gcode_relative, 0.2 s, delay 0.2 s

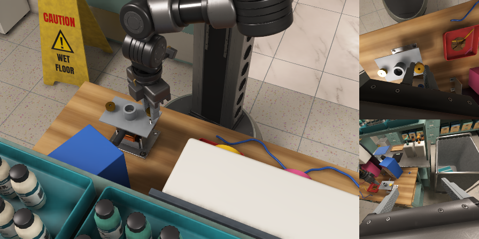R 443 -374 428, 74 34 -58, 42 -91 -1, 110. L 508 113 152, 0 1 -100, 32 95 1, 23. Camera 1029 536 972, -51 -33 -79, -54 84 -1

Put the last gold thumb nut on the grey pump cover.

T1 G91 G1 X0.1 Y0.0 Z0.0
T2 G91 G1 X0.0 Y0.0 Z0.0 A0.0 B0.0 C0.0 S13.0
